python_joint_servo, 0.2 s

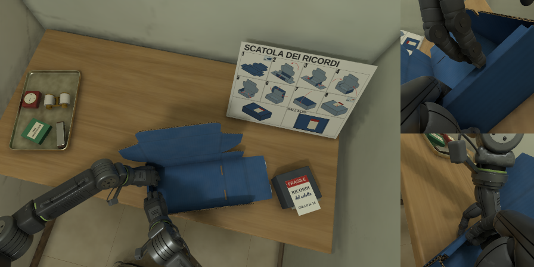R joints 44 35 -53 111 45 -67 19, 511 -55 868, 6 6 -100, 75 65 9, 70, tips 13 -2 105, 17 81 106, 4 81 105, -11 82 102, -23 82 89. L joints 59 17 -65 66 75 -57 -30, 594 2 806, 1 0 -100, -39 92 -1, 3, tips 13 -33 103, 18 -49 104, 4 -49 104, -10 -50 101, -23 -52 91. Torso joints 682. Base. Camera 495 -219 1769, 32 10 -94, 27 -96 -1
right.servo_j([0.772, 0.607, -0.927, 1.936, 0.778, -1.173, 0.323])
right.gripper.move(0.070)
right.move_thumb(0.013, -0.002, 0.105)
right.move_index(0.017, 0.081, 0.106)
right.move_middle(0.004, 0.081, 0.105)
right.move_ring(-0.011, 0.082, 0.102)
right.move_little(-0.023, 0.082, 0.089)
left.servo_j([1.025, 0.300, -1.132, 1.155, 1.303, -0.988, -0.529])
left.gripper.move(0.003)
left.move_thumb(0.013, -0.033, 0.103)
left.move_index(0.018, -0.049, 0.104)
left.move_middle(0.004, -0.049, 0.104)
left.move_ring(-0.010, -0.050, 0.101)
left.move_little(-0.023, -0.052, 0.091)
torso.move(0.682)
base.move(0.000, 0.000, 0.000)

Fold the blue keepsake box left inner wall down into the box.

right.servo_j([0.758, 0.599, -0.941, 1.901, 0.769, -1.151, 0.308])
right.move_index(0.018, 0.081, 0.105)
right.move_middle(0.004, 0.081, 0.106)
left.servo_j([1.021, 0.288, -1.132, 1.123, 1.309, -0.982, -0.551])
left.gripper.move(0.000)
left.move_thumb(0.015, -0.059, 0.089)
left.move_index(0.017, -0.032, 0.096)
left.move_middle(0.004, -0.041, 0.101)
left.move_ring(-0.010, -0.046, 0.099)
